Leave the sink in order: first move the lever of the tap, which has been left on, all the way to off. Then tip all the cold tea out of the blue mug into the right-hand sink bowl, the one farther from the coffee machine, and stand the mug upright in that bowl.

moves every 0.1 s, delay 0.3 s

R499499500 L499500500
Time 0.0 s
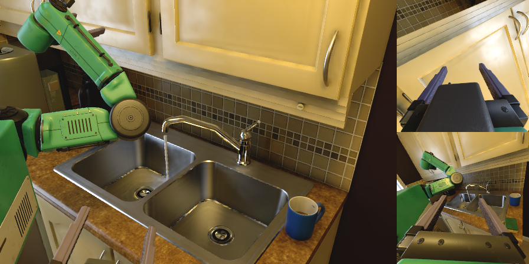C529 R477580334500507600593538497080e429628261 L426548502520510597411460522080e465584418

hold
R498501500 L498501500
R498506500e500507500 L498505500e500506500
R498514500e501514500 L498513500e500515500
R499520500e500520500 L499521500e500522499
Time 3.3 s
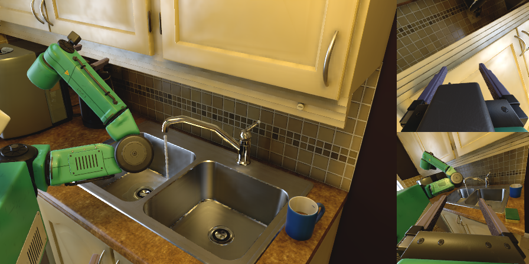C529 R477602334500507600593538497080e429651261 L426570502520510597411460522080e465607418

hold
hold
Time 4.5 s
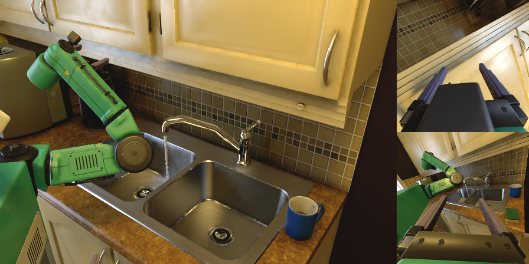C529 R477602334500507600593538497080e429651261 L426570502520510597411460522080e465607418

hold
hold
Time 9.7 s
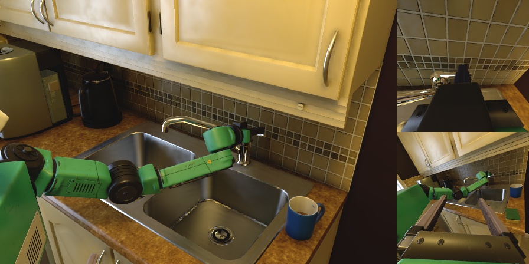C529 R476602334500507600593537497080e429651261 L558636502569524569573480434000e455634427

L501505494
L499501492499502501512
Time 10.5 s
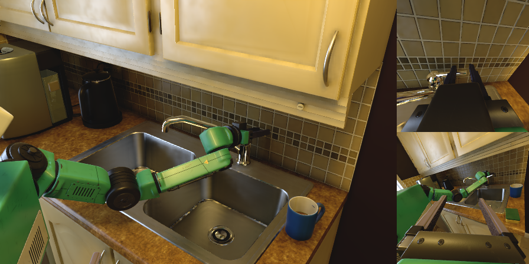C529 R477603335500507600593538497080e429651261 L559635496575522562566481427031e452639426

L519509447502524506500
R499500500 L518510444502523509500
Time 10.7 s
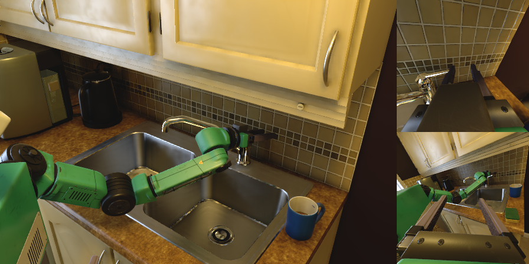C529 R477603333500507600593538498080e428651261 L562632486584520551554484417038e449643426

L515510441502522513500
R499499498 L511510441501520516500
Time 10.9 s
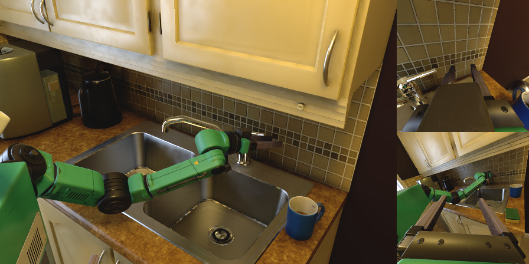C529 R476602334500507600593538498080e429651261 L566634474591521535538488408038e446644429

L507511443500518519500
L505512444500517521500
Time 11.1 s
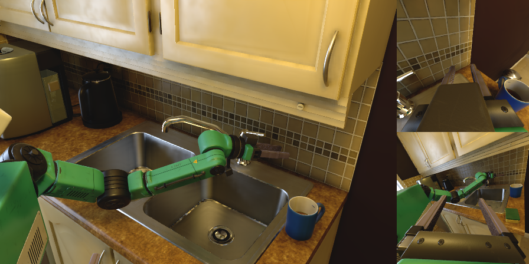C529 R477603334500507600593538497080e429651261 L570637462594528521524492403038e446643431

L502513444501515523500
L499512445502513524500
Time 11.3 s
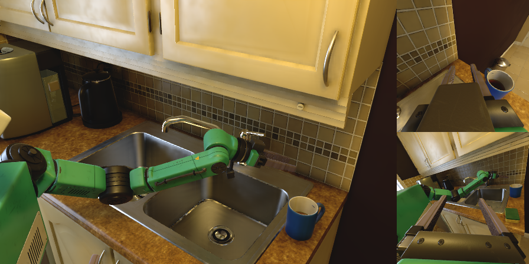C529 R477602334500507600593538498080e429651261 L572639450592540508511495401038e447640432

L496510451502511522500
L494508459502509518500
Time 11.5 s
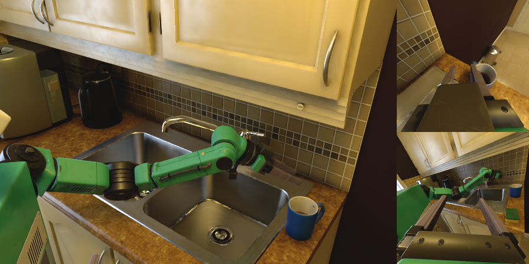C529 R477602334500507600593538497080e429651261 L573642438584554498499497400038e452636431

L493505473502505513500
L494503485501503508500
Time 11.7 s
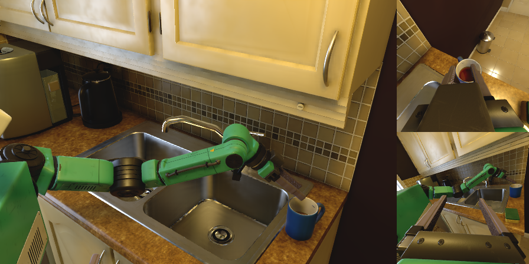C529 R477602334500507600593538497080e429651261 L573645426573568492491498400038e457630426

L496501494
L498500499500500501500
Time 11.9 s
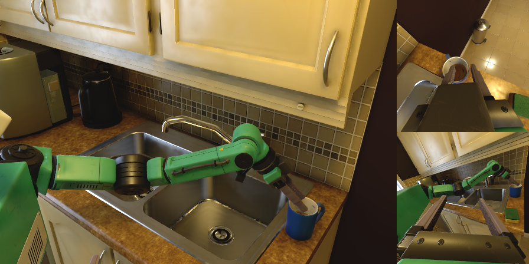C529 R477602334500507600593538497080e429651261 L572647418564576489485498401038e462624421

hold
hold
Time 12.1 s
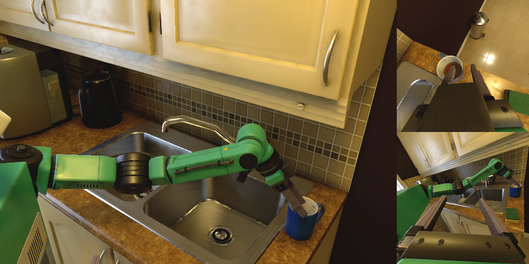C529 R477602334500507600593538497080e429651261 L571648415560579488483498401038e463621418

hold
hold
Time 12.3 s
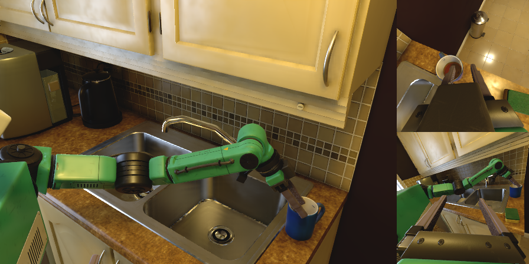C529 R477602334500507600593538497080e429651261 L571648415560579489484498401038e464620418

L497498501
hold
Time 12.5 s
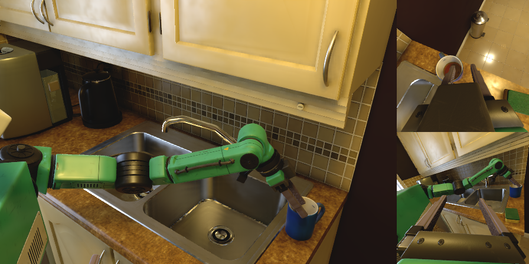C529 R477602334500507600593538497080e429651261 L571648415560579489484498401038e464620418

L497499501
hold
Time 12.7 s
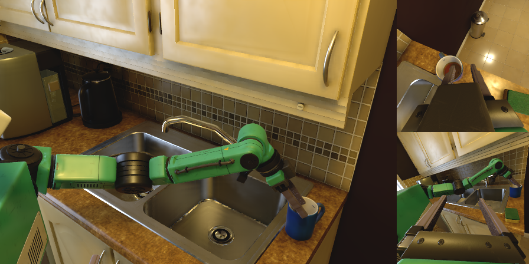C529 R477602334500507600593538497080e429651261 L571648415560579489484498401038e464620418

hold
hold
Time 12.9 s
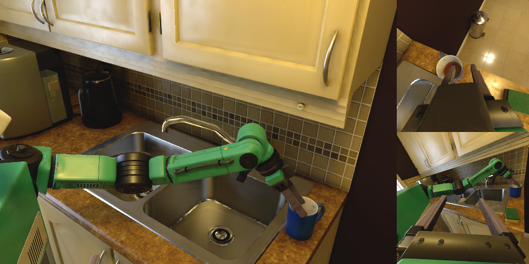C529 R477602334500507600593538498080e429651261 L571648415560579489484498401038e464620418

L501503501
L503508502501500499500
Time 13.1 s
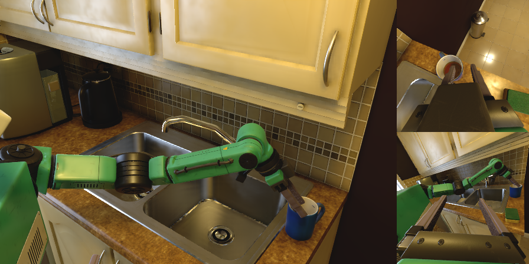C529 R477602334500507600593538498080e429651261 L571648415560579489484498401038e464621418

L506514501
L508520500501500499500
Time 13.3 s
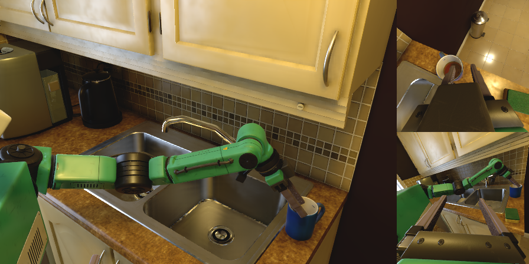C529 R477602334500507600593538498080e429651261 L571648415560579489484498401038e464621418

L507521500501500499500
L505519499
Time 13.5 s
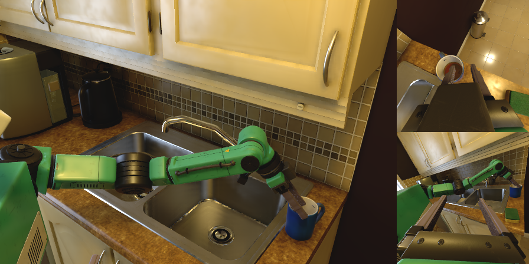C529 R477602334500507600593538497080e429651261 L572650416560579489484499401038e464620417

L503513500
L500507501
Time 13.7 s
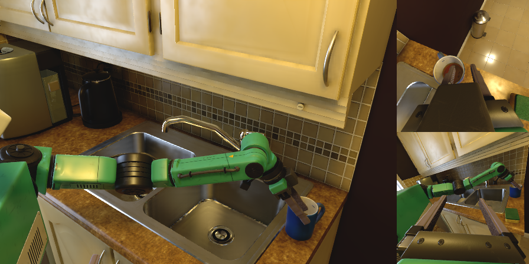C529 R477602334500507600593538497080e429651261 L575655415560579490484500401038e465619415

L498502500
hold
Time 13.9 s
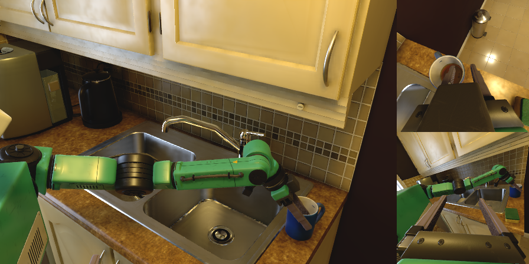C529 R477602334500507600593538497080e429651261 L576659415561579490483500401038e466617412

hold
L497499501500500500462
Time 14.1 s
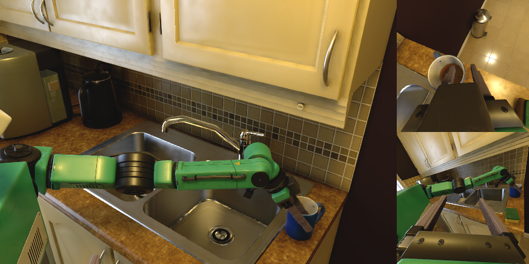C529 R477602334500507600593538497080e429651261 L577661415561579490484500401038e466615410

hold
L497499500
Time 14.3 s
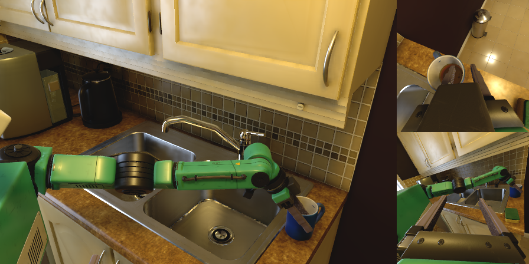C529 R477602334500507600593538498080e429651261 L577661415561579490484500401038e466614409

hold
hold
